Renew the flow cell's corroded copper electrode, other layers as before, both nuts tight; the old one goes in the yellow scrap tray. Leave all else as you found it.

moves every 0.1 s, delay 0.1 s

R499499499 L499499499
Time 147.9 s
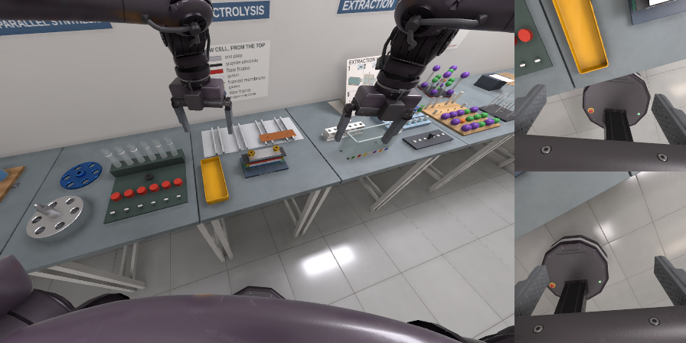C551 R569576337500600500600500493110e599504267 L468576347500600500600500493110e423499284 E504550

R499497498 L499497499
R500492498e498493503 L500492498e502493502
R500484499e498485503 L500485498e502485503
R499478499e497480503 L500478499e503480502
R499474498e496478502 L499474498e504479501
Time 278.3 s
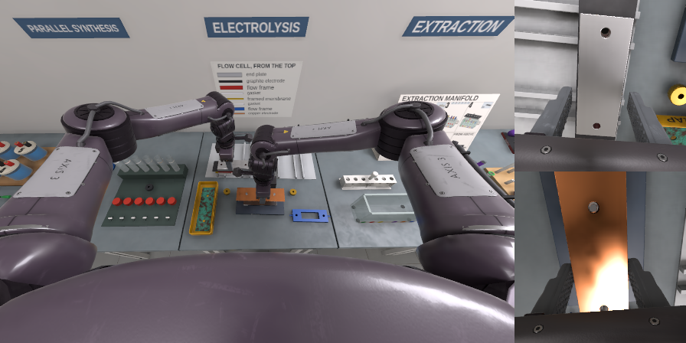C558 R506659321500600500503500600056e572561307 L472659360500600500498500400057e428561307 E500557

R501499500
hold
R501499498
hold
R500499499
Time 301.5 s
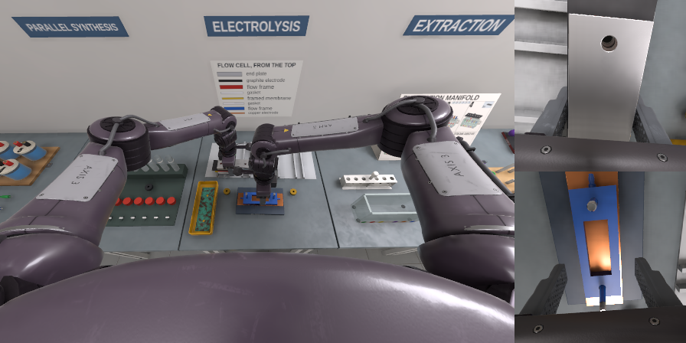C558 R507656321500600500503500600070e573557307 L473671360500600500498500400057e432568306 E500557

R530484495e527486493 L509458488
R543495494500499500500 L516463479e495479503
R551500492 L524475468e499480503
R555499493 L531485462e505482503
R555500492500499500500 L532494458e510491504
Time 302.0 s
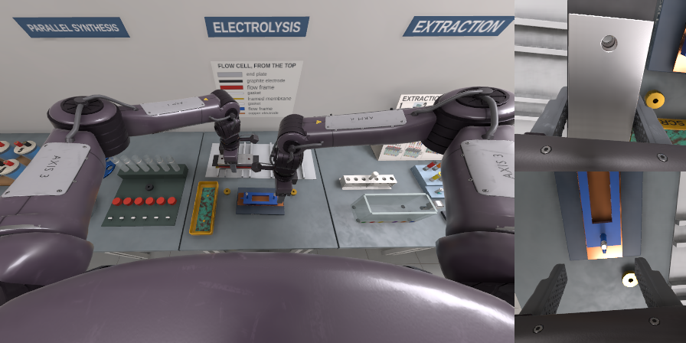C558 R525649319500600500502500600070e591551301 L479653351500600500498500400057e426557307 E500557

R553499492 L532497457
R550500493 L531499457
R544500494 L529498459
R533500495500499499500 L525498466499501500500
R522499496 L519499474
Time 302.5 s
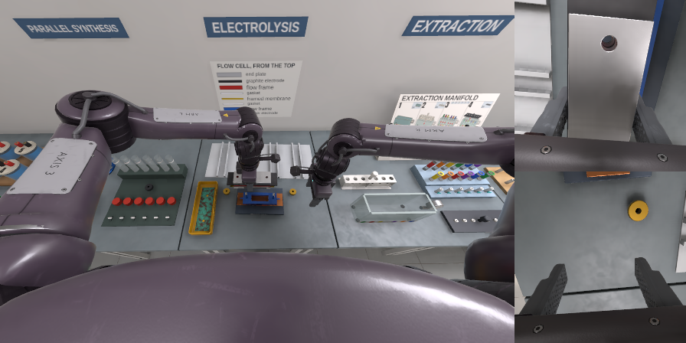C558 R553649315499600500501500600070e613550285 L496652329500600500498500400057e430556308 E500557

R510499498 L511503484
L504506492
L500504497
hold
L499498498
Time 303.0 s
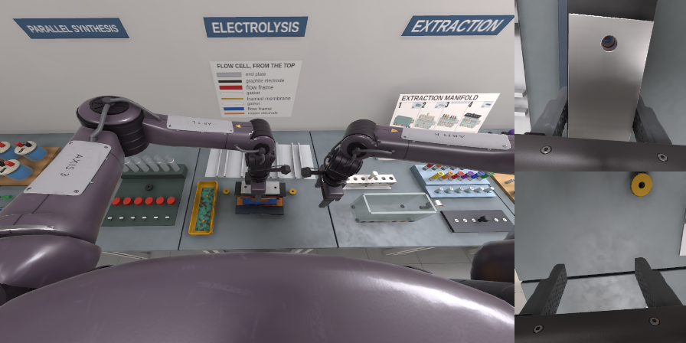C558 R559649315500600500500500600070e616550280 L502654321500600499498499400057e435559309 E500557

hold
hold
hold
R498499499
L498499500
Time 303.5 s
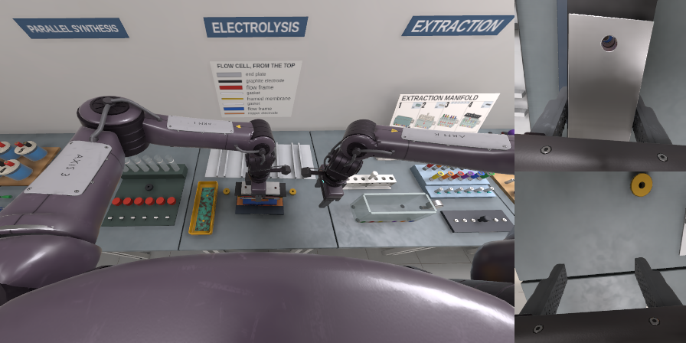C558 R559649315500600500500500600070e616550280 L502654321500600499497499400057e435559309 E500557

hold
hold
L499497498
hold
L499498499
L499500499
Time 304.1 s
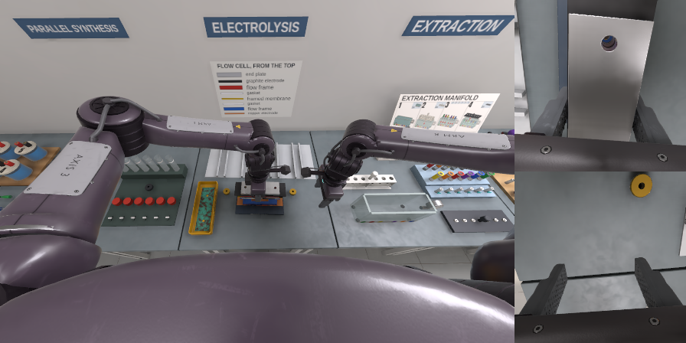C558 R559649315500600500500500600070e616550280 L502655321500600499497499400057e435559309 E500557

L499502498
L499502498
L499502499
L499502499
L499502499
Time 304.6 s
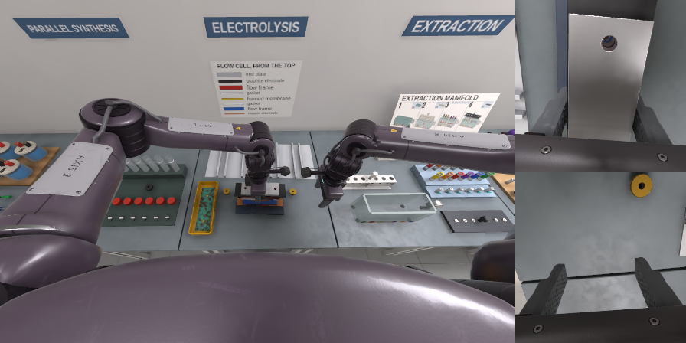C558 R559649315500600500500500600070e616550280 L502656321500600499497499400057e435560309 E500557

L499502499
L499502499
L499502499
L499501499
hold
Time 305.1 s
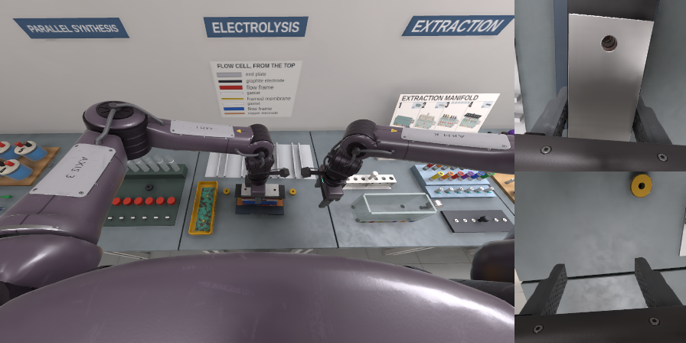C558 R559649315500600500500500600070e616550280 L502659321500600499497499400057e435561309 E500557

hold
hold
L499499498
L499500498
L499501499
L499500499
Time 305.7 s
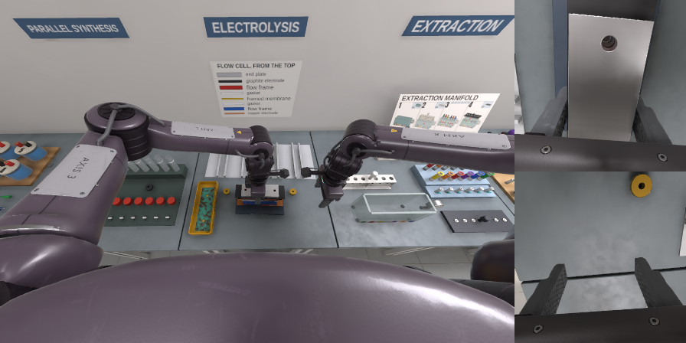C558 R559649315500600500500500600070e616550280 L502660321500600499497499400057e435562309 E500557

L499499499
L500499499
hold
L498498498
hold
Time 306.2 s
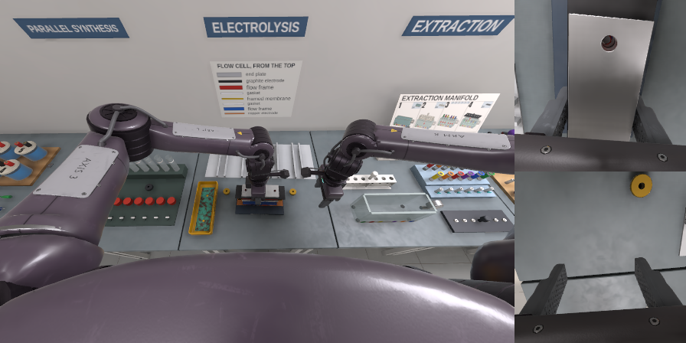C558 R559649315500600500500500600070e616550280 L502661321500600500497499400057e436562309 E500557

L498498499
hold
L500499498
hold
L500499499
hold
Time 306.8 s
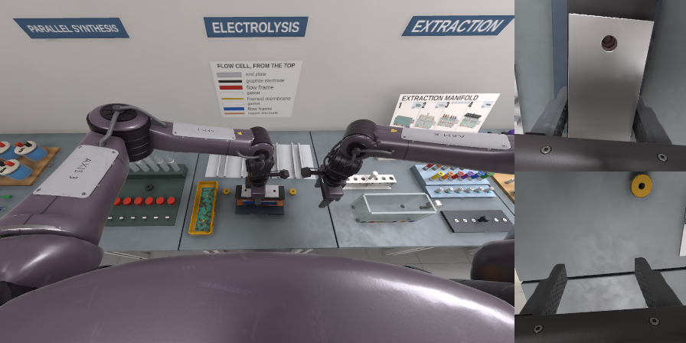C558 R559649315500600500500500600070e616550280 L502661321499600500498500400057e436563309 E500557

L499499499
L498499498
L499500499
hold
L499501499
L499503499
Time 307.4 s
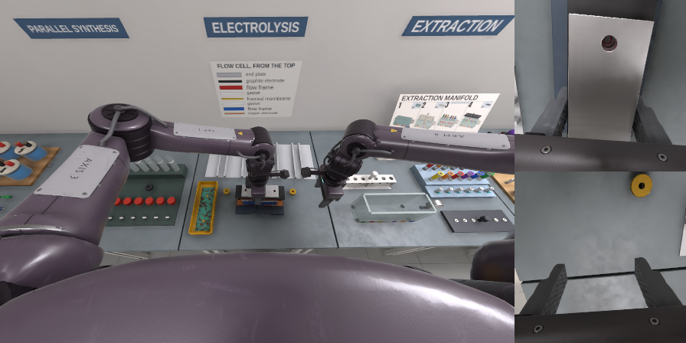C558 R559649315500600500500500600070e616550281 L502661321499600500498500400057e436563309 E500557

L499505499e500501500
L499498499500500500500e501500500
L499495499500500499500
hold
hold
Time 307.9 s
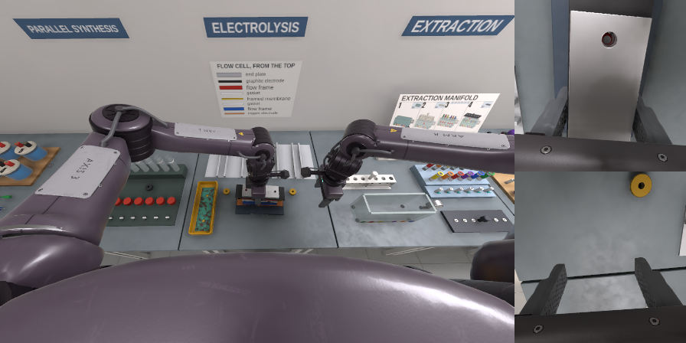C558 R559649315500600500500500600070e616550280 L502661321499600500497500400057e436563308 E500557

hold
hold
L499496499500499499500
L499495499
L499496499
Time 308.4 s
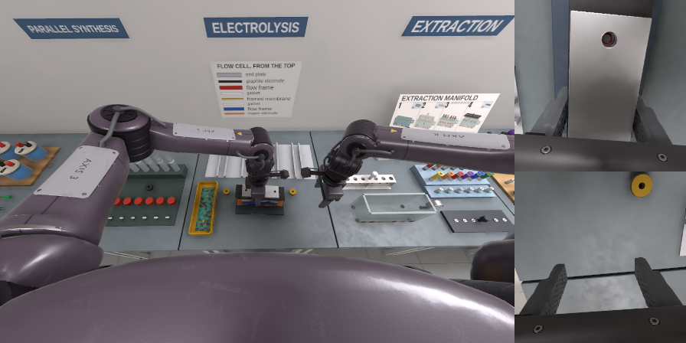C558 R559649315500600500500500600070e616550280 L502661321500600500498500400057e435563309 E500557

L499497499501501500500
hold
L499498499
hold
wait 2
L499499499500500498500
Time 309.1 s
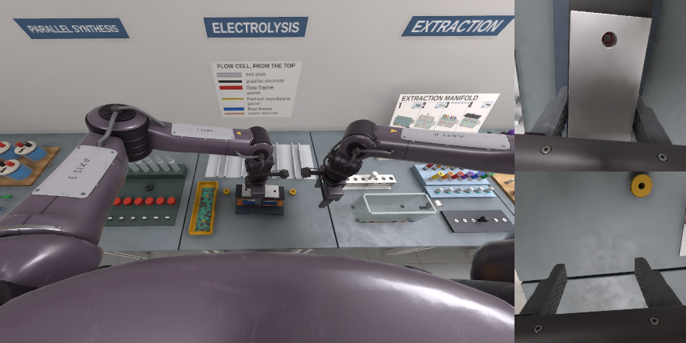C558 R559649315500600500500500600070e616550280 L502661321500600500498500400057e435563309 E500557

L500499499500500497500
L500499499500500497500
L499499500500500497500
hold
L499499499500499498500
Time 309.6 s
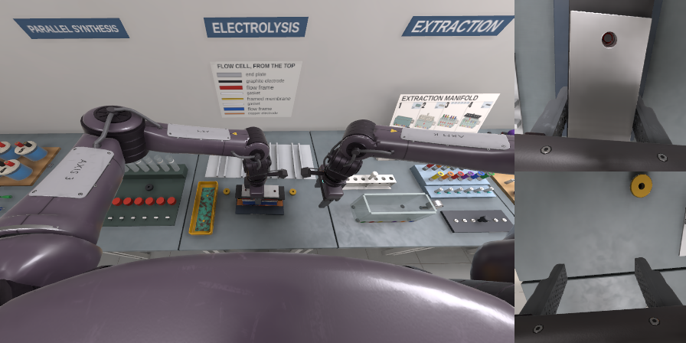C558 R559649315500600500500500600070e616550280 L502661321504600500497500400057e432563308 E500557

hold
hold
L500498499500500499500
L500499499
L499500499500500499500
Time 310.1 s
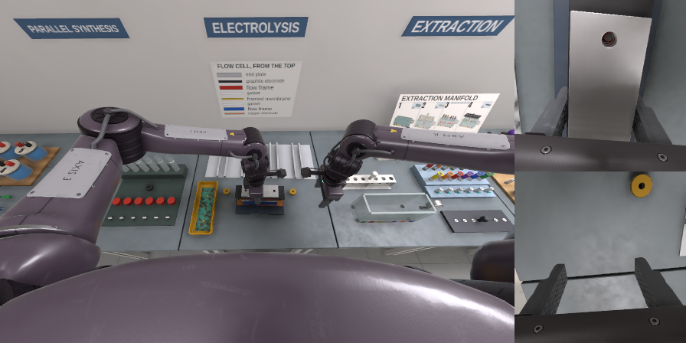C558 R559649315500600500500500600070e616550280 L502661321506600500498500400057e431564308 E500557

hold
L499499499
hold
L499498499
hold
L499498499
L499500499
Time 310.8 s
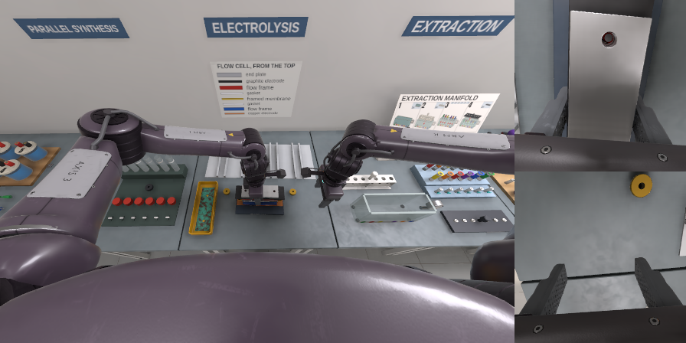C558 R559649315500600500500500600070e616550280 L502662321507600499498500400057e431564308 E500557

L499502499
L499504499
L499506499
L499497499500500500500
L499495499500500501500
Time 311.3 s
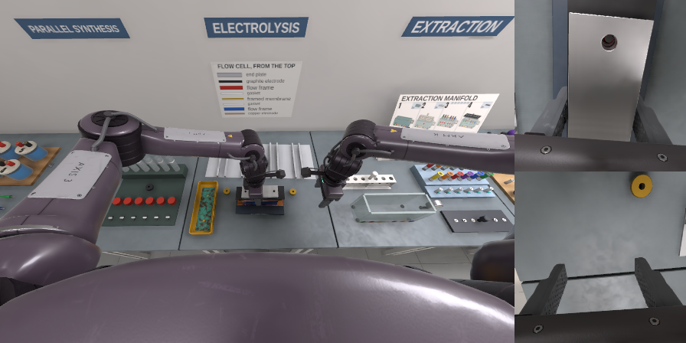C558 R559649315500600500500500600070e617550281 L503664322508600499498499400057e431565308 E500557

hold
hold
hold
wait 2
L499497499501500500500
hold
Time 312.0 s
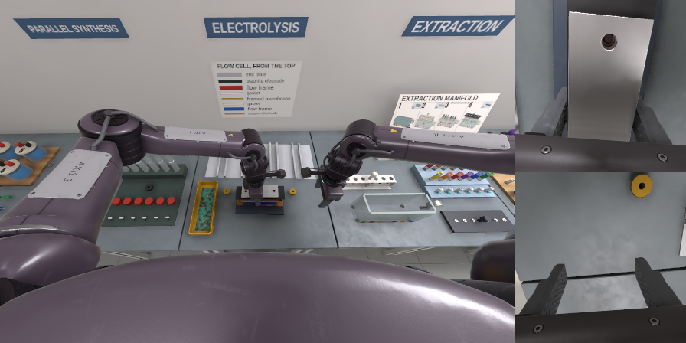C558 R559649315500600500500500600070e616550280 L502663321507600499498499400057e431565308 E500557

L498497498500500501500
hold
L499498499500500501500
L499499499
L499499499500500501500
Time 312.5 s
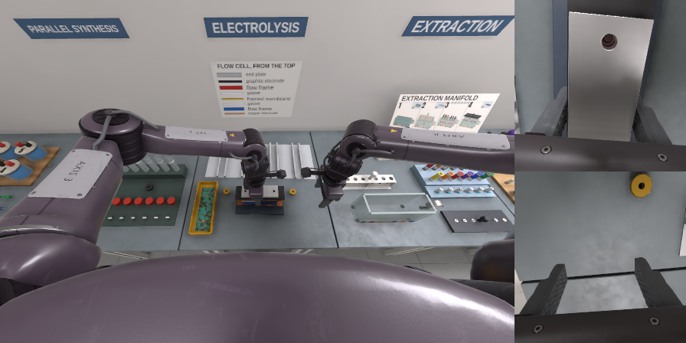C558 R559649315500600500500500600070e616550280 L502662321506600500498500400057e432565308 E500557

L499499499500500501500
L499499499500500501500
L499499499500500501500
L499500499500500502500
L499500499501500503500
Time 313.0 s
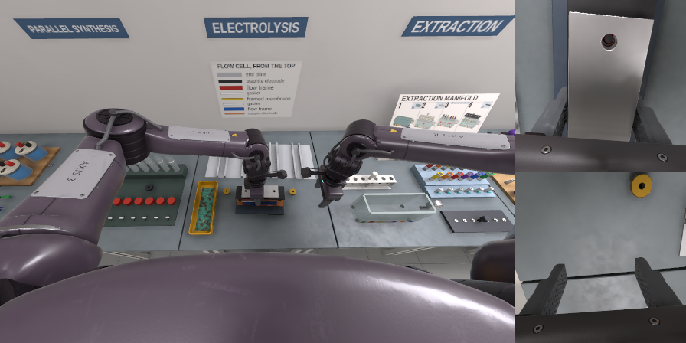C558 R559649315500600500500500600070e616550281 L502663322504600499498500400057e433565308 E500557

hold
L498501499
hold
hold
hold
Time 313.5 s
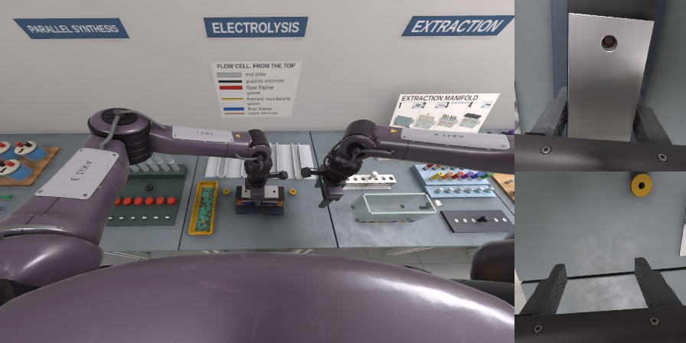C558 R559649315500600500500500600070e616550280 L502663321501600500497500400057e434565308 E500557

L498498498
L499497498
hold
L499498499
L499499499
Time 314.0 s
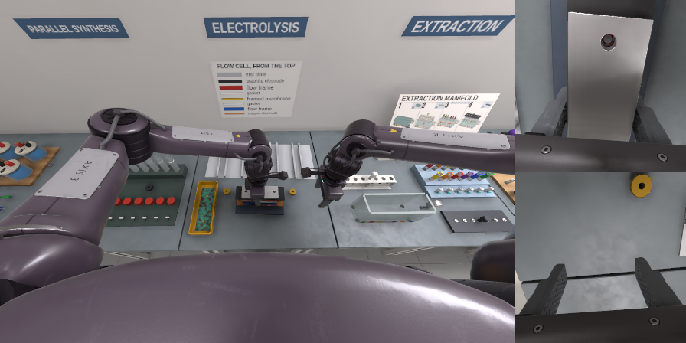C558 R559649315500600500500500600070e616550280 L502663321501600500498500400057e435565308 E500557

L499500499
L499501498
L499502498
L499503499
L499503499
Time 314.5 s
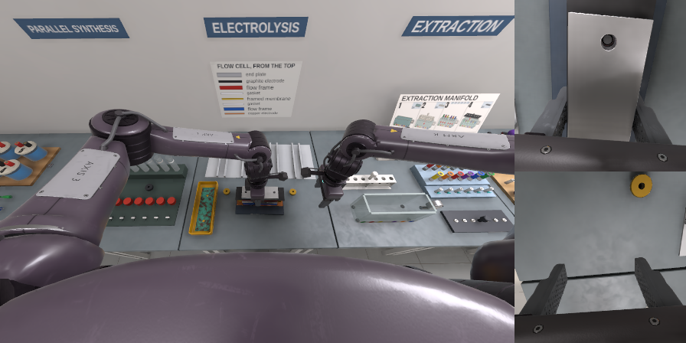C558 R559649315500600500500500600070e616550280 L502665321501600500498500400057e435565308 E500557

L499503499
L499503499500500500500
L499503499
L499502499
L499502499500500501500
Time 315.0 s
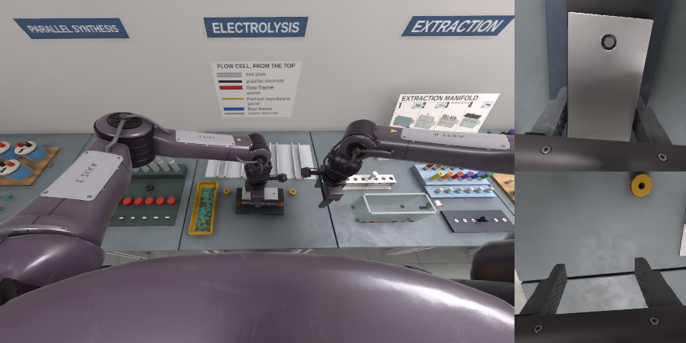C558 R559649315500600500500500600070e616550280 L502668321501600500498500400057e435567308 E500557

L499502499
hold
hold
hold
L499501499500500500519
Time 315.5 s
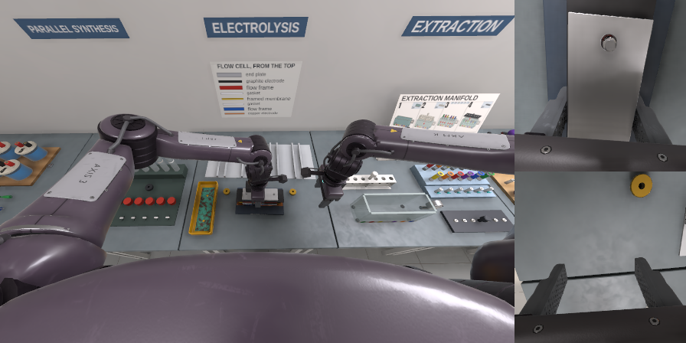C558 R559649315500600500500500600070e616550280 L502669321500600500498500400057e436568308 E500557

hold
hold
hold
hold
L498499498
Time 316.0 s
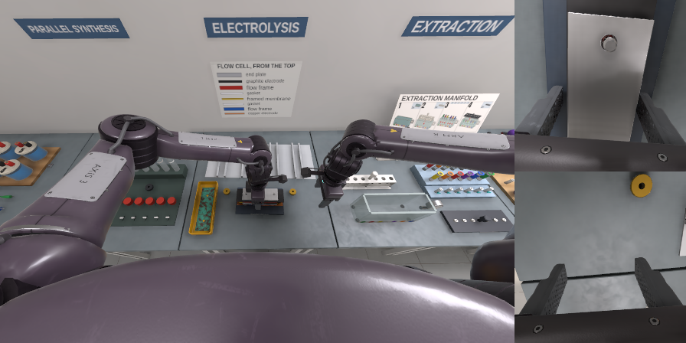C558 R559649315500600500500500600070e616550281 L502669321500600500498500400076e436568308 E500557

L498494498
L499485499
L500474499
L499464499e496479503
L495462500e497468504
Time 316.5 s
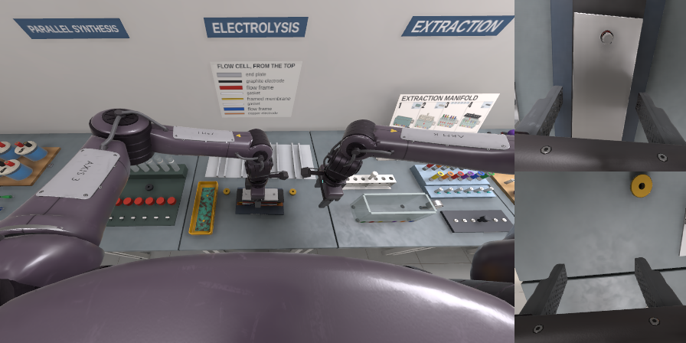C558 R559649315500600500500500600070e616550281 L502661321500600500498500400076e435565308 E500557

L489468502e492471502
L478479505e482483498
L464490509500499500500e472491495
L453498513
L448501514500499500500
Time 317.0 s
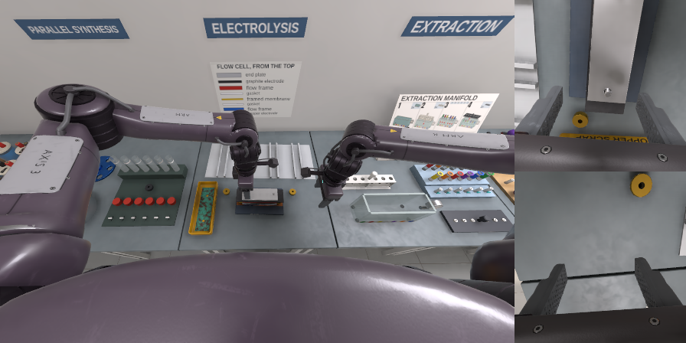C558 R559649315500600500500500600070e616549281 L490649325500600500498500400076e425552308 E500557

L452506513
L460515511
L471527508500499500500
L484536504
L493536501
